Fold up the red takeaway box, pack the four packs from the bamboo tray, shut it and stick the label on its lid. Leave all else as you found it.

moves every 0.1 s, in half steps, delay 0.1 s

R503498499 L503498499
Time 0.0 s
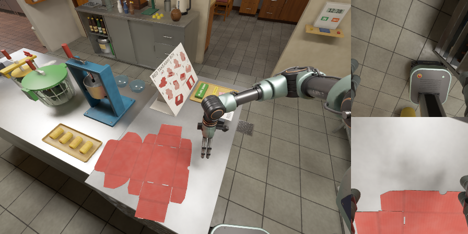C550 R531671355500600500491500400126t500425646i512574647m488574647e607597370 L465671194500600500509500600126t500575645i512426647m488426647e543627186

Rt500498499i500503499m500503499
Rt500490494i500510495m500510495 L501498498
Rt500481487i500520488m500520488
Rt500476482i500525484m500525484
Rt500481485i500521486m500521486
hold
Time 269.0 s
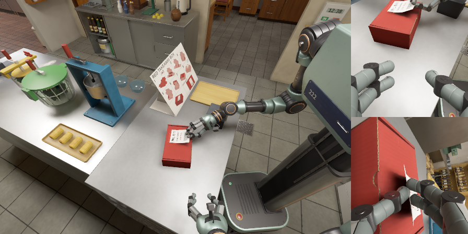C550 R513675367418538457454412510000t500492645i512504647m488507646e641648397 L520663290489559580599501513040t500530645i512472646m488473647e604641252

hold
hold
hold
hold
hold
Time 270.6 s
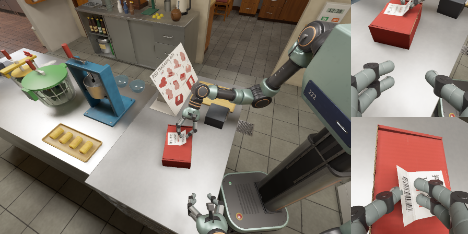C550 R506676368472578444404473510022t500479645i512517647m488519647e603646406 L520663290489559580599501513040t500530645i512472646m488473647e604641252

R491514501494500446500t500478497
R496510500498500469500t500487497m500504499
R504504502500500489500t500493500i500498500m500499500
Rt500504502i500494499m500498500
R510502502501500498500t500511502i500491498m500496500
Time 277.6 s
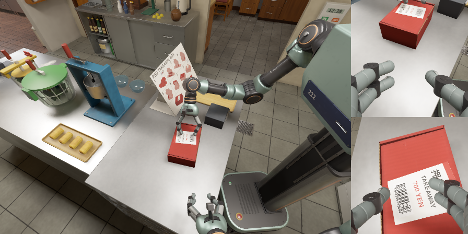C550 R512673370496580439407519531055t500466646i512533647m488542648e593643409 L519663290489559580599500513040t500530645i512472646m488473647e604641252

hold
hold
hold
hold
R502498501
hold
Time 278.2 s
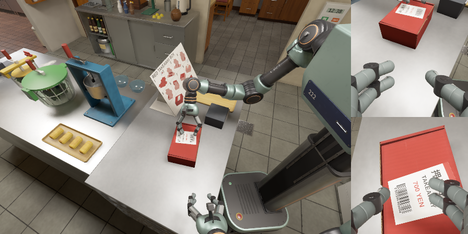C550 R512673370496579439407519531051t500466646i512533647m488534647e593642409 L519663290489559580599501513040t500530645i512472646m488473647e604641252

hold
R534500480500496500500
R567502458500490500500
R577506454500488500500
R565512462500490500500
R538520477500494500500
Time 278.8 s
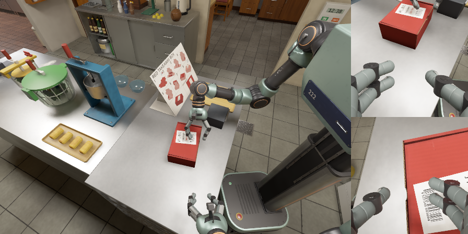C550 R524674363499580439405519525051t500466646i512533647m488534647e600646405 L520663290489559580599501513040t500530645i512472646m488473647e604641252

R509524493
R477516503
R454506507
R442502509m500505501
R440502508m500508502
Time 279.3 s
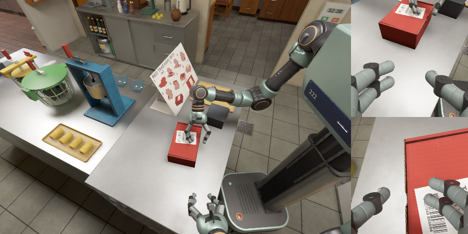C550 R521678361501579439405519523047t500466646i512533647m488526645e600646402 L520663290489559580599501513040t500530645i512472646m488473647e604641252

R442500509m500510502
R442500509m500512502
R440500508m500513502
R445498508m500514502
R465484505m500515502
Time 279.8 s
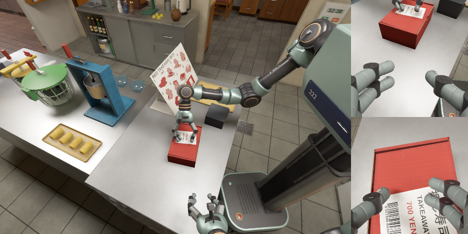C550 R507677362501579439405519523047t500466646i512533647m488527645e586640401 L520663290489559580599501513040t500530645i512472646m488473647e604641252

R486472503m500514502
R499474502m500505501
Rm500495500
Rm500493499
Rm500493499
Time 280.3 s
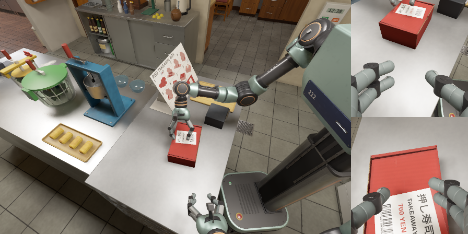C550 R503673363501580439405519524053t500466646i512533647m488538648e581638401 L520663290489559580599500513040t500530645i512472646m488473647e604641252

R505500504
R525500517
R550500531
R555506535
R546512530
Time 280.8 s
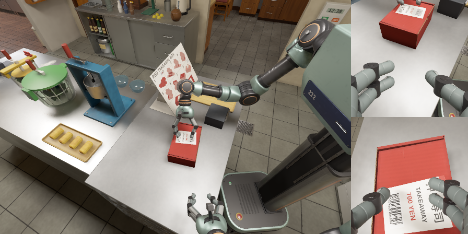C550 R509673367501580439405519524051t500466646i512533647m488533647e586640405 L519663290489559580599500513040t500530645i512472646m488473647e604641252

R526518515
R507522505
R482514501
R464506503
R455502503m500505502
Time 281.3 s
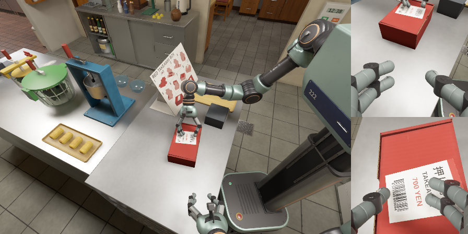C550 R511677371500579439405518523048t500466646i512533647m488527645e591642409 L520663290489559580599501513040t500530645i512472646m488473647e604641252

R456498506m500508502
R474482505m500510502
R490466503m500511502
R500470500m500504501
Rm500499500
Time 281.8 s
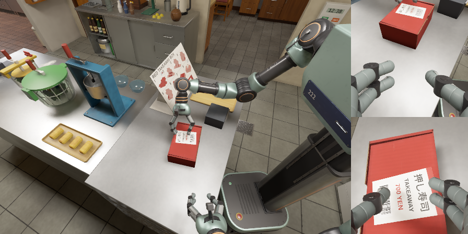C550 R503673371501579439405519524052t500466646i512533647m488535647e583638408 L519663290489559580599500513040t500530645i512472646m488473647e604641252

hold
hold
R533470516t500496500i500504500m500503500 Lt500504500i500495500m500495500
R565440531t500487500i500513500m500512500 Lt500512500i500487500m500487500
R581428540t500479500i500521500m500520500 Lt500520500i500479500m500479500
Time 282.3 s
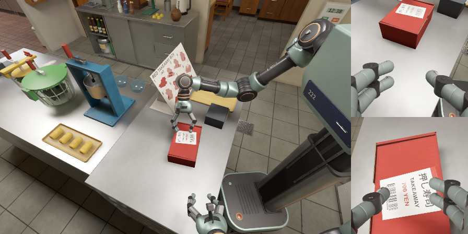C550 R508668373501580439405519524054t500464646i512534647m488535647e584638410 L519663290489559580599500513044t500531645i512471646m488471647e604641252

R583426541t500479500i500522500m500521500 Lt500526500i500474500m500474500
R581428540m500515499 Li500480500m500480500
R574432537
R547458522
R518484508
